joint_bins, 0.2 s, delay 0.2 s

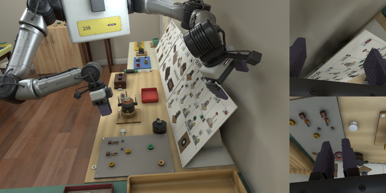R joints 40 33 -69 122 36 -91 6, 403 -86 935, 28 11 -95, -91 36 -22, 16. L joints 84 18 -82 56 46 -107 -139, 702 253 1131, 11 60 -79, 21 -79 -57, 94. Torso joints 521. Base. Camera 1088 -167 1415, -79 30 -53, 38 92 -5

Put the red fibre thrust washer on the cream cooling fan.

140 103 121 123 161 98 154 1 128 128 128 128 128 128 128 255 127 128 128 128
